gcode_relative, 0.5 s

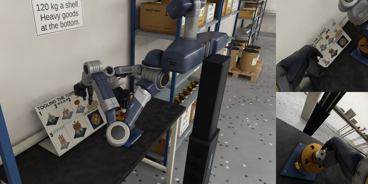R 361 87 194, -1 1 -100, -100 8 1, 20, tips 15 21 125, 15 70 126, 6 44 74, -10 40 66, -21 39 59. L 405 331 341, 0 0 -100, -97 26 0, 24, tips 15 -19 125, 15 -74 125, 6 -43 74, -10 -40 66, -21 -39 60. Base. Camera -391 1029 892, 51 -74 -44, -81 -58 2

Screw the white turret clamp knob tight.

T1 G91 G1 X0.6 Y-0.3 Z-0.1 A-0.4 B-0.1 C-47.3 S2.1
T1 M100 (thumb) 1.5 14.2 -2.7
T1 M100 (index) 1.3 -12.6 -3.1
T1 M100 (middle) 0.1 0.0 -5.0
T1 M100 (ring) 0.0 -0.1 -4.3
T1 M100 (little) 0.7 0.7 -3.1
T2 G91 G1 X-0.1 Y-0.5 Z0.2
